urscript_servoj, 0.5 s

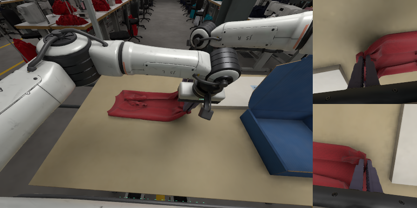R joints 109 21 -115 79 -75 71 54, 569 -114 890, 15 2 -99, -1 -100 -2, 8. L joints 97 -8 -93 84 -103 89 -88, 454 -113 893, 34 3 -94, 0 100 4, 6. Torso joints 293. Base. Head 3 49. Camera 148 4 1260, 66 3 -75, 5 -100 0
servoj([1.9066, 0.3692, -2.0102, 1.3767, -1.3035, 1.2329, 0.9394]) # right
rq_move(240) # right
servoj([1.6871, -0.1387, -1.6312, 1.4630, -1.7976, 1.5542, -1.5434]) # left
rq_move(243) # left
set_torso([0.293])
set_base([0.000, 0.000, 0.0000])
set_head([0.0502, 0.8497])

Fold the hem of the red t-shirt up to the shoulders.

servoj([1.9673, 0.2902, -1.9791, 1.3320, -1.2537, 1.2665, 0.9708]) # right
rq_move(243) # right
servoj([1.7245, 0.0506, -1.5456, 1.6578, -1.7745, 1.5630, -1.5293]) # left
rq_move(246) # left
set_torso([0.292])
set_base([0.000, 0.000, 0.0002])
set_head([0.0523, 0.8497])
